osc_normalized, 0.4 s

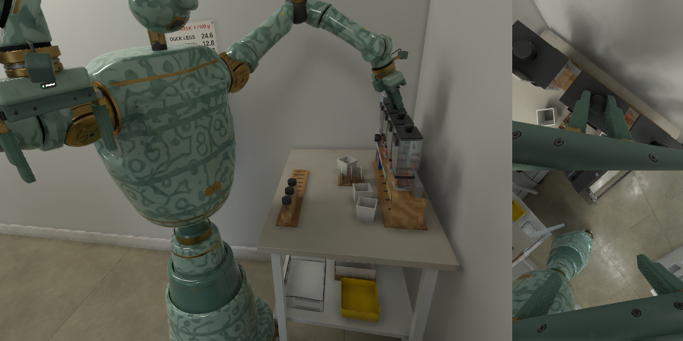R 247 -344 455, 0 0 -100, 0 -100 0, 110. L 472 589 307, 29 32 -90, 75 -67 0, 22. Base. Camera 729 -490 610, -58 68 -45, 79 61 -10

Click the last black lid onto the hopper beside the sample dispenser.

[0.000, 0.000, 0.000, 0.000, 0.000, 0.000, -1.00, 0.011, 0.004, 0.092, 0.011, -0.002, -0.001, 1.00, 0.000, 0.000, 0.000]
